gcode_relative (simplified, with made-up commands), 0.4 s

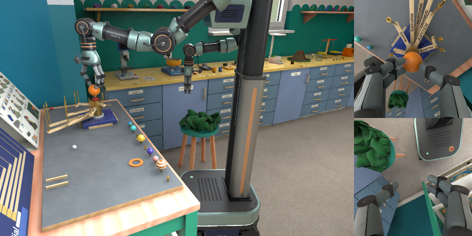R 175 -255 46, 0 -3 -100, 13 99 -3, 60, tips 0 -39 146, 12 38 146, -12 38 146. L 621 152 188, 0 -1 -100, 88 -47 0, 27, tips 0 22 145, 12 -24 146, -12 -22 146. Base. Camera 292 1215 477, -3 -92 -39, -100 3 1

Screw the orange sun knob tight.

T1 G91 G1 X0.0 Y0.0 Z0.0 A0.0 B0.0 C0.0 S59.8
T2 G91 G1 X-0.3 Y-0.9 Z-0.5 A0.6 B0.0 C-46.9 S12.6
T2 M100 (thumb) 0.0 -1.2 -0.2
